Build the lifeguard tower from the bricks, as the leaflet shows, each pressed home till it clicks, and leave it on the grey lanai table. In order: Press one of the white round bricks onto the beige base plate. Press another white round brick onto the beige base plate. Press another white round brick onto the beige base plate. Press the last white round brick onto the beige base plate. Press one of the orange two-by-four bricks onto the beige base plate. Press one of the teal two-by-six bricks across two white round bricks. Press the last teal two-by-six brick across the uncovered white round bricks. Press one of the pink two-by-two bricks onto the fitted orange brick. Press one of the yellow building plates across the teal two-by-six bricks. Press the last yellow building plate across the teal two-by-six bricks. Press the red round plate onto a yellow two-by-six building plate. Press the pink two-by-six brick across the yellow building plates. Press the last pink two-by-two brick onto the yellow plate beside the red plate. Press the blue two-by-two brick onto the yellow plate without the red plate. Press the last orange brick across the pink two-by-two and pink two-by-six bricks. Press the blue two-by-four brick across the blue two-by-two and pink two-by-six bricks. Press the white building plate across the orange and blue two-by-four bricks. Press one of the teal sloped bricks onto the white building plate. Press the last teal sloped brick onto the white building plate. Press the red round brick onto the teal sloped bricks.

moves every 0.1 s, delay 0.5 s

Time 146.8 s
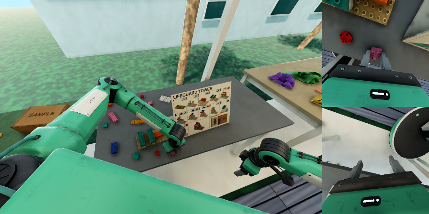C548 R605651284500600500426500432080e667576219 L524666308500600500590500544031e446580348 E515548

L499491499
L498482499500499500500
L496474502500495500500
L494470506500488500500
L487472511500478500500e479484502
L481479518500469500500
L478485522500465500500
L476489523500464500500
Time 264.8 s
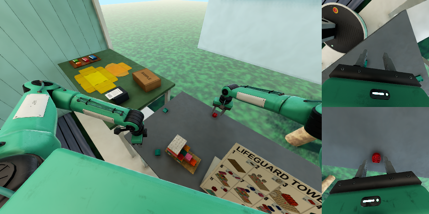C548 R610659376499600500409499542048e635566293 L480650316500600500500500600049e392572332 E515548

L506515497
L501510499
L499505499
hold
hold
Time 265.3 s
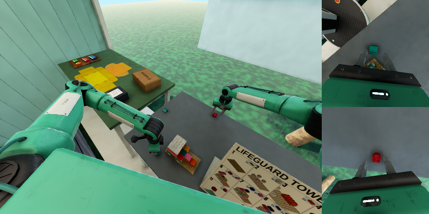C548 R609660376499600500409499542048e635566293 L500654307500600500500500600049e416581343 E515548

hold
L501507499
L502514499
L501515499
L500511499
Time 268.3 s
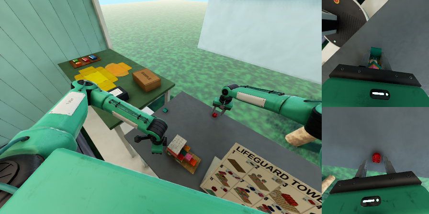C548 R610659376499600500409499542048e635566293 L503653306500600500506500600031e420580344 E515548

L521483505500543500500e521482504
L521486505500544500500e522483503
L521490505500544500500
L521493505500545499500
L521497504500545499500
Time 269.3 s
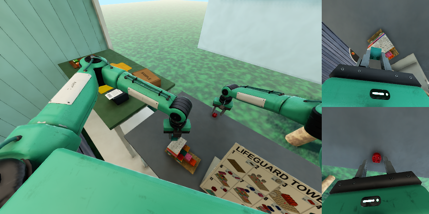C548 R610660376499600500409499542048e635566293 L525628313500600500599500490031e441557350 E515548

Re496499504 L500516499500503500500
L499510500
L499505500
hold
hold
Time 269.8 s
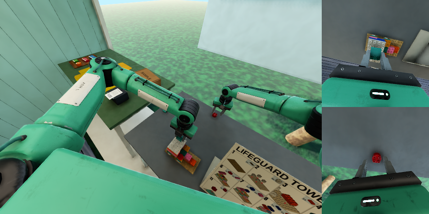C548 R609659376499600500409499542048e635566293 L532634314500600500578500437031e449558350 E515548

hold
hold
hold
hold
hold
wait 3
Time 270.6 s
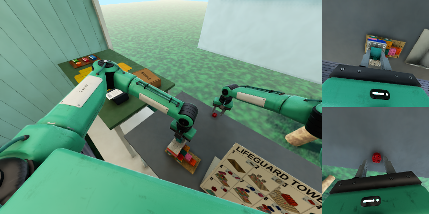C548 R609659376499600500409499542048e635565293 L532639314500600500577500436031e450561350 E515548

hold
L499501498500501500500
L498503498500502500500
L498504498
L498504497
L498504497
L498505497
L498506498
L498508498
L498511498
L498511498
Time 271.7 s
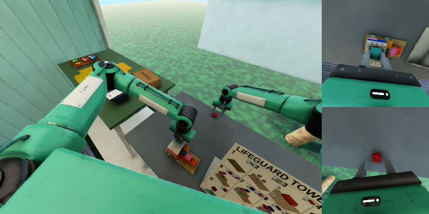C548 R609659376499600500409499542048e635565294 L532640314500600500576500435031e450562350 E515548

L498511498
hold
hold
L498505498
L498501498500500500518
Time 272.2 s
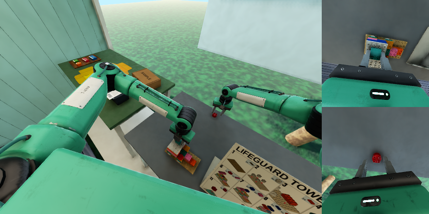C548 R610659376499600500409499542048e635565294 L532642313500600500576500435031e450564351 E515548

L498500498
hold
L499498499
L499497499
L500490500
L499482501500499500500
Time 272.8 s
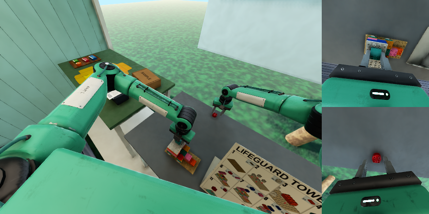C548 R609660376499600500409499542048e634565294 L531642313500600500576500435036e450564350 E515548

L498479505500491500500
L497481512500480500500
L494486522500470500500
L493491529500463500500
L492496533500461500500e482500499
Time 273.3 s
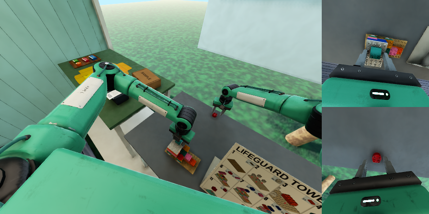C548 R610659376499600500409499542048e635565293 L531641313500600500576500435049e449563350 E515548

L492499534500461500500e482501499
L492500534500461500500e483501499
L492501534500461500500
L492502535501461500500
L492504535501461500500
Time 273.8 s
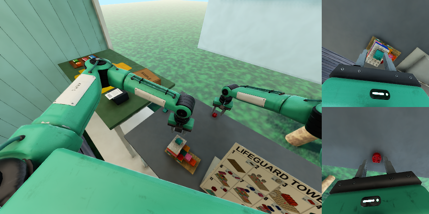C548 R610659376499600500409499542048e635565294 L529632322500600500596500472049e443559350 E515548

L492505535500461500500
L492506534500461500500e495504499
L492507534500462500500
L492507534501462500500
L492509534501461500500
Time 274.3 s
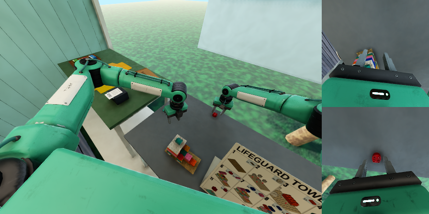C548 R609659376499600500409499542048e635565293 L525632342500600500589500546049e434559349 E515548

L493511534500462500500e503508500
L493513534500462500500e504508500
L493514533501462500500e506511500
L493517531501462500500e507511500
L493520529501463500500
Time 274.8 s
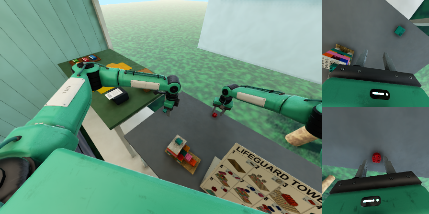C548 R610659376499600500409499542048e635565293 L522636359500600499542501591049e431563349 E515548

L494522524500468500500
L496523517500474499500
L498522509501484500500
L499519503501494500500
L499512500
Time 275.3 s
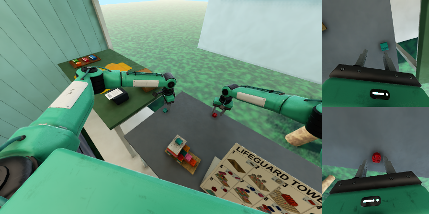C548 R610659375499600500409499542048e635565293 L517645380500600500463500593049e432568349 E515548

L499506499
hold
hold
hold
L500507500
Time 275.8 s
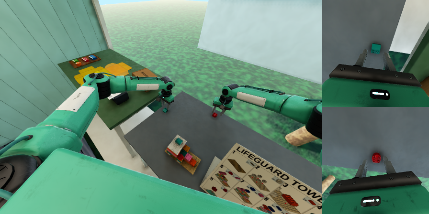C548 R610659375499600500409499542048e635565293 L516657388500600500429500571049e436575348 E515548

L500514501
L500515500
L500512499e506504499
L500508499
L500503500
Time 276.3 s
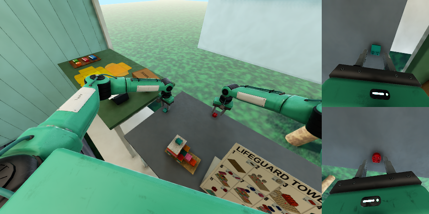C548 R610659375499600500409499542048e635565293 L516659389500600500430500571049e436576348 E515548

hold
hold
L499499499500500500460
L499499499500500500460
L499499499500500500460
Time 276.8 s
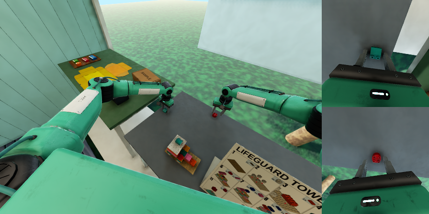C548 R610659375499600500409499542048e635565293 L516666389500600500430500571049e438579347 E515548

hold
hold
hold
hold
hold
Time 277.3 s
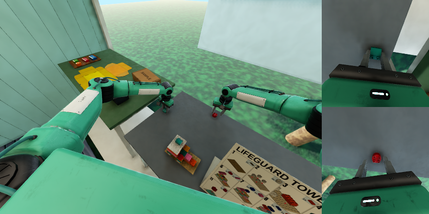C548 R610659375499600500409499542048e635565293 L516667389500600500430500571031e438580347 E515548

L500489499
L500479498
L500467495
L501459487
L502455472500499500500e488478502
L504458455e487479501
L505465444500498500500e488482500
L506472439499498500500e493487500
L506478437499498501500e497492500
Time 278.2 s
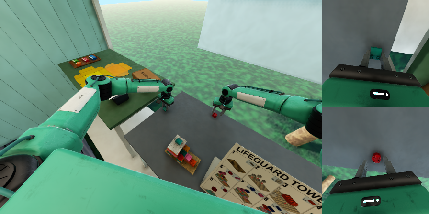C548 R609659375499600500409499542048e635565293 L516659388500600500430500571031e436576348 E515548

L507482435e503495501
L508486433499499500500e507495502
L508489433499498500500
L507492433
L507496434499498500500
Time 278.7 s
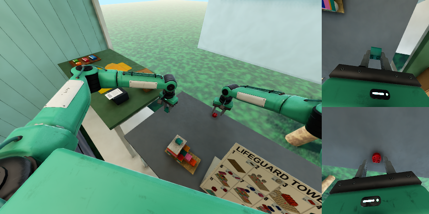C548 R610659375499600500409499542048e635565293 L518638364500600501428500569031e428565348 E515548

L506502439
L505507449499499500500e528508501
L503514467500499500500
L501518484
L500516494
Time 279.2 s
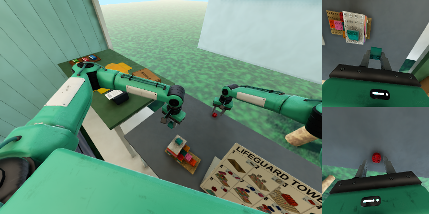C548 R610659376499600500409499542048e635565293 L522630329500600501426500567031e433562349 E515548

L500510498
L499505499
L499502499
hold
hold
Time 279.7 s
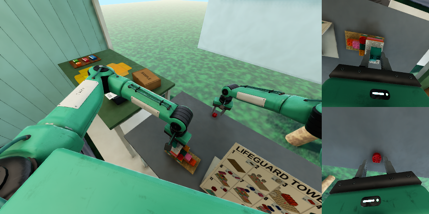C548 R609659376499600500409499542048e634565294 L525634307500600500424500565031e444567350 E515548

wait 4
L503501501
L506502503
L505503502
L501502501500499500500
L500502500
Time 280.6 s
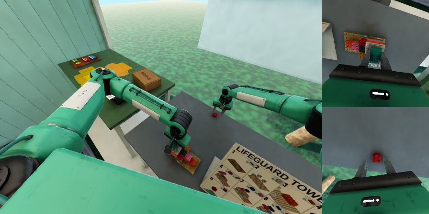C548 R610659376499600500409499542048e635565294 L525639306500600500424500565031e444570350 E515548

L500502501500500500500
L500503501
L501504502
L500507501
L500510500
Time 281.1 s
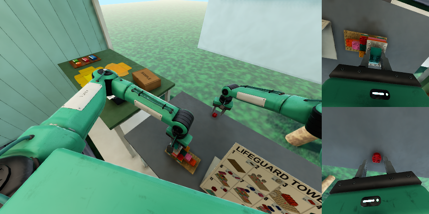C548 R609659376499600500409499542048e634565294 L527640308500600500424500565031e445570350 E515548

L499511500
L499512500
hold
hold
L499506500
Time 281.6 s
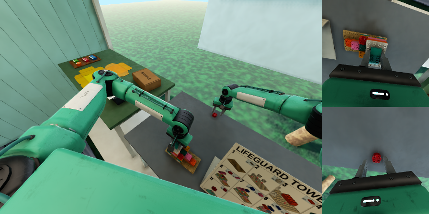C548 R610659376499600500409499542048e635565294 L528642309500600500424500565031e446572350 E515548

L499501500500500500518
L499500500
hold
hold
R499499499 L499497498
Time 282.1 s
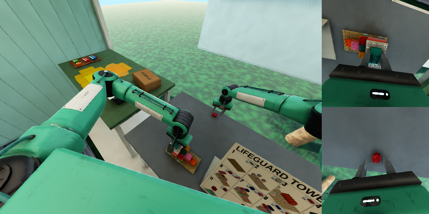C548 R610659376499600500409499542048e635565294 L528642309500600500424500565031e446572350 E515548

R498504501500500499500 L500490499
R497510504 L498483500
R497513503 L487479502
R499512501 L474480504
R499508499 L458491506e455489496
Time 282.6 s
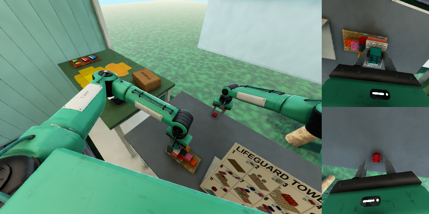C548 R610659376499600500409499542048e635565294 L527642308500600500424500565049e445572349 E515548

R499504499500500500460 L446503509e440493491
R499501499500500500460 L441510510
R499500499500500500460 L442515510
L444518509
L446520509
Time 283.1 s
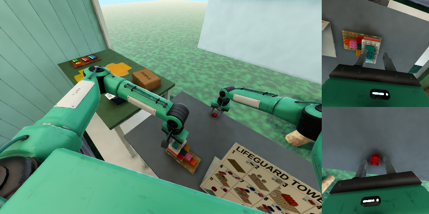C548 R609665377500600500409500542048e632569295 L520633310501600500424501565049e439567350 E515548

L453521508e450501471
L463520506
L477516504
L488512502
L495507500
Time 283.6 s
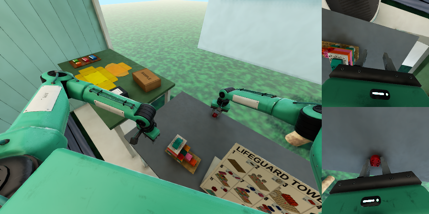C548 R609666377500600500409500542030e632570296 L489641315501600500424501565049e404567340 E515548

hold
hold
hold
hold
hold
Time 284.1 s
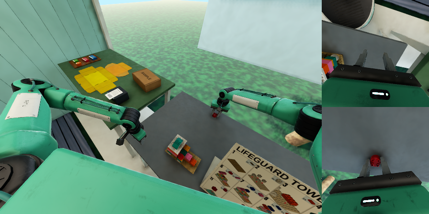C548 R609666377500600500409500542030e632570296 L474650318501600500424501565049e386568328 E515548

L502499499
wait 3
R500491499
R499480499
R497467497
R493459493e508475495
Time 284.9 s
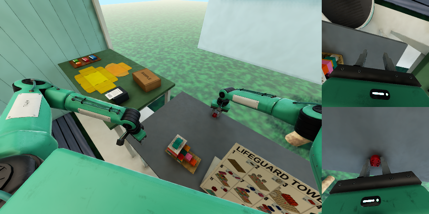C548 R609666377500600500409500542030e632570296 L475650318500600500424500565049e386569328 E515548

R482457483
R469458473
R461464467500499500500
R457470464e505479494
R454476461e502481496
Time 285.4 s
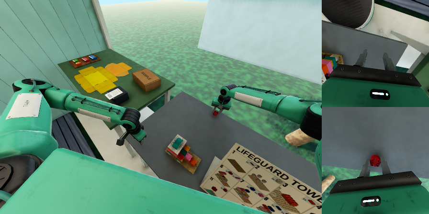C548 R608658377500600500409500542030e634566294 L475650318500600500424500565049e386569328 E515548

R453480461e499484499
R452483460499499501500e496486502
R452485460
R451488459
R451489459
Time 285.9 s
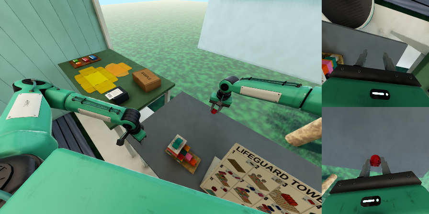C548 R592638363501600501409500541030e640551289 L475651318500600500424500565049e386569328 E515548

R451491459499499500500e482490515
R451493459
R451495459500499500500
R452498460
R456502464e469500522
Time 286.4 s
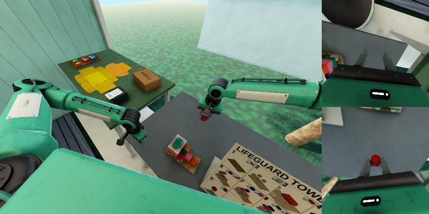C548 R566628341500600500408500540030e638543290 L475650318500600500424500565049e386569328 E515548

R464507469e471501519
R478513480
R490517490
R497515496
R500510498
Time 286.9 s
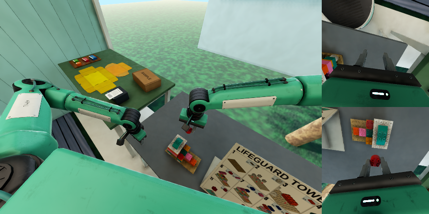C548 R540625319501600500408501539030e625539300 L475650318500600500424500565049e386569328 E515548

R501505499
hold
hold
hold
hold
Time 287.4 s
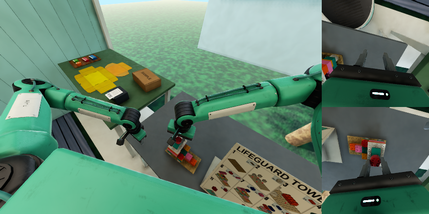C548 R528632310500600499408501539030e615542306 L475650318500600500424500565049e386569328 E515548

hold
hold
R502500499
hold
hold
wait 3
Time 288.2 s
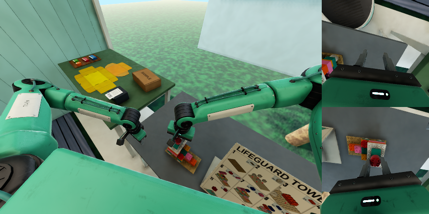C548 R529633310500600499408501539030e615543307 L475650318500600500424501565049e386569328 E515548

hold
R501501500500499500500
R501502501
R501504501
R502505501
R502505501
R502504501
R502507501
R502511501
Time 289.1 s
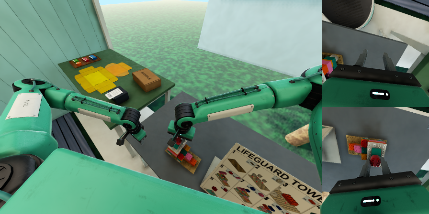C548 R529634310500600499407501538030e615544307 L475650318500600500424501565049e386569328 E515548

R502512501
R502513500
hold
R502514500
hold
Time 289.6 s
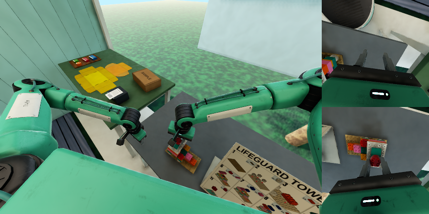C548 R529636311500600499407500538030e616546307 L475650319501600500424500565049e386569329 E515548

hold
R502507500
R502501500500500500518
R502500500
R501499499
hold
R500497498
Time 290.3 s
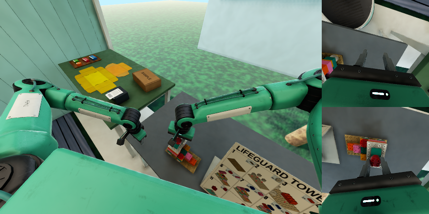C548 R529636312500600499407500538030e616546308 L475650319500600500424500565049e387569329 E515548

R500492499
R502484500e502488497
R506476503
R513472508
R526477518
